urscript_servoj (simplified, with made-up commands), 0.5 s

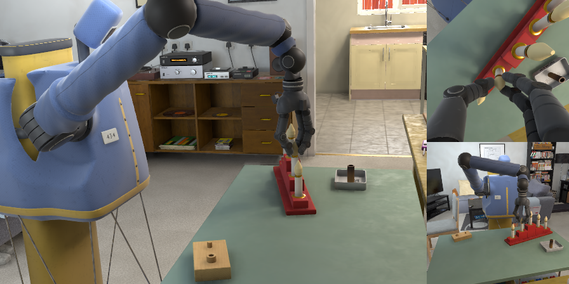R joints 125 12 -109 98 -74 31 118, 725 73 167, 0 0 -100, 55 84 0, 11, tips 0 -17 176, 15 17 178, -15 15 178. Torso joints 464. Camera 1118 -1446 615, -38 89 -26, 92 38 -6
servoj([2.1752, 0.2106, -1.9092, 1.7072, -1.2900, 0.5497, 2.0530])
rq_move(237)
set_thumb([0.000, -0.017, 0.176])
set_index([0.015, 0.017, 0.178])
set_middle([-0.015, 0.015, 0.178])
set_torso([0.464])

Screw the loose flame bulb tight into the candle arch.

servoj([2.2168, 0.1916, -1.9681, 1.7143, -1.2272, 0.5833, 2.4080])
rq_move(255)
set_thumb([0.000, -0.005, 0.172])
set_index([0.015, 0.009, 0.175])
set_middle([-0.015, 0.007, 0.175])
